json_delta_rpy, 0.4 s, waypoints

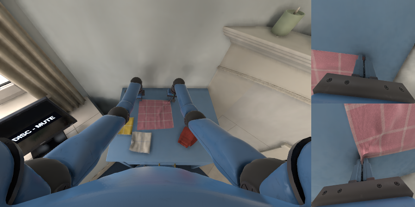R 681 -123 195, 14 16 -98, -2 99 16, 8. L 678 132 192, 9 0 -100, 100 0 9, 8. Base. Head 0 56. Camera 101 0 987, 56 0 -83, 0 -100 0

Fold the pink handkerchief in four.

{"right": {"position": {"x": 2.2, "y": -10.6, "z": -0.6}, "rotation": {"roll": -5.0, "pitch": 1.1, "yaw": -0.1}, "grip": 0.31}, "left": {"position": {"x": 13.7, "y": -0.7, "z": 0.8}, "rotation": {"roll": 0.0, "pitch": 0.1, "yaw": 0.0}, "grip": 0.38}}
